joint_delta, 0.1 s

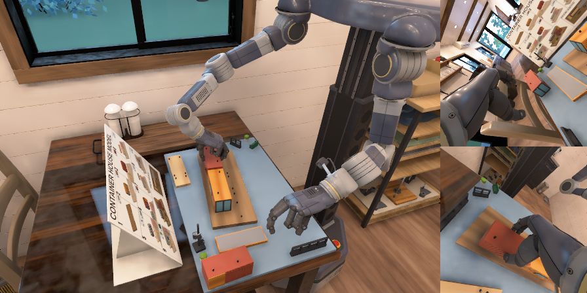R joints 19 62 -79 45 90 -103 -132, 473 -137 92, 0 1 -100, -93 37 0, 51, tips 14 12 124, 24 78 126, 6 78 126, -10 43 56, -22 42 51. L joints 72 11 -51 105 38 -58 -48, 522 296 176, 43 9 -90, -84 39 -37, 68, tips 16 -5 125, 24 -88 126, 6 -88 126, -10 -40 66, -22 -39 59. Torso joints 638. Base. Camera 919 585 787, -44 -66 -61, -84 55 1

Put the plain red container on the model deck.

R505502502511501496507485t502521497i499490498m500491498r500500500l501500500 L501499500501500499499500t500501500i500500500m500499500r500500500l500500500 B500500500
